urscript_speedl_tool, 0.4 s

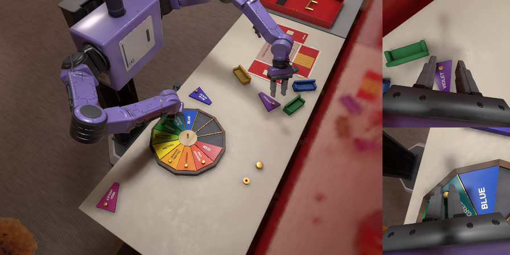R -74 976 712, 3 90 43, 100 0 -8, 12. L 392 915 776, 9 89 -45, -98 0 -20, 38. Base. Camera 1029, 0 84 54, 100 0 0

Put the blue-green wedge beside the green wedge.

speedl(in_tool([-0.002, 0.000, 0.002, 0.00, 0.00, 0.00]), a=5) # right
rq_move(254) # right
speedl(in_tool([0.000, 0.000, 0.000, 0.00, 0.00, 0.00]), a=5) # left
rq_move(151) # left
set_base([0.000, 0.000, 0.000])
